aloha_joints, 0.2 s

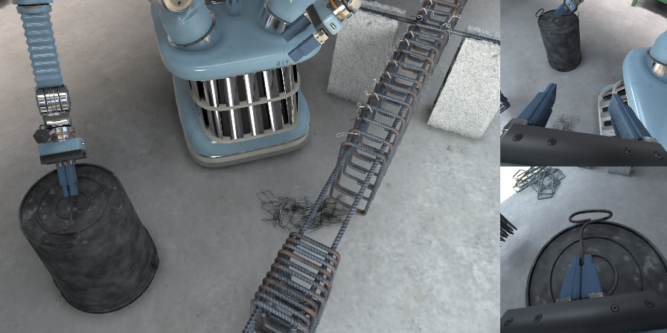R joints 62 33 14 110 115 23 12, 513 -545 398, 78 -4 -62, -5 -100 0, 5. L joints 9 8 16 129 38 49 60, 379 46 605, -4 -77 -64, -99 13 -9, 80. Torso joints 177. Camera 1215 -288 1275, -59 16 -79, 27 96 0
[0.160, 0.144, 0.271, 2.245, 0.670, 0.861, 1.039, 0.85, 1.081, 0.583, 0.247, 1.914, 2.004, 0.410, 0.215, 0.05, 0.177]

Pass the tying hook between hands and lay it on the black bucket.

[0.160, 0.144, 0.271, 2.245, 0.670, 0.861, 1.039, 0.85, 1.067, 0.627, 0.217, 1.906, 2.054, 0.442, 0.151, 0.00, 0.177]
